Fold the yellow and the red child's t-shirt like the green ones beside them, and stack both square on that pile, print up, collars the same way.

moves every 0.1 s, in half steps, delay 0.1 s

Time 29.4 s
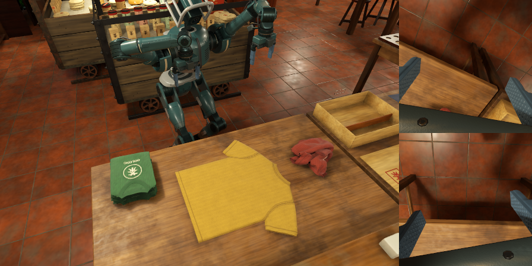C543 R481669525500600500582500557110e407626525 L574652543500600501583500555110e575610617

hold
B503498498
B511494493
B522489487
B532483481
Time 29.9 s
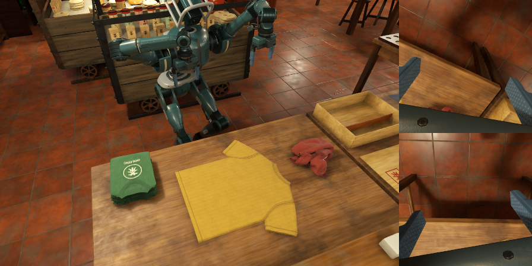C543 R480669520500600500584500555110e405626521 L573652537500600500584500554110e575610610

B541477475
B548473471
B553471468
B555469466
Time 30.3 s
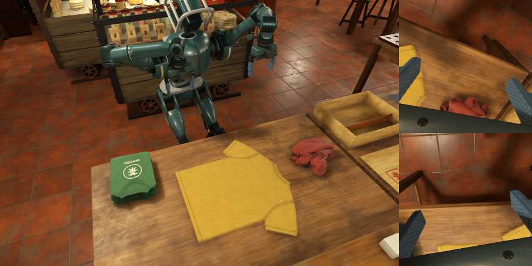C543 R471669493500600500589500546110e398626505 L565652501500600500589500545110e575610579

B556468465
B554469467
B552471468
B547474471
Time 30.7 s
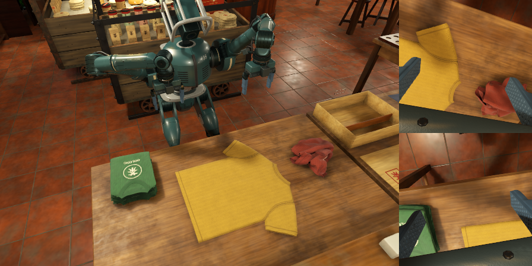C543 R460670470500600500592500538110e387626486 L555652470500600501593500537110e571610542

B540478476
B531483481
B520489487
B509495494
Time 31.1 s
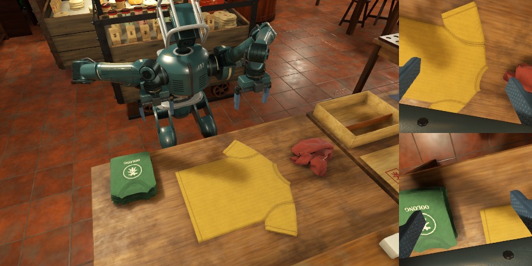C543 R451670455500600500595500533110e380626476 L546653448500600501595499531110e567610520

hold
hold
hold
hold
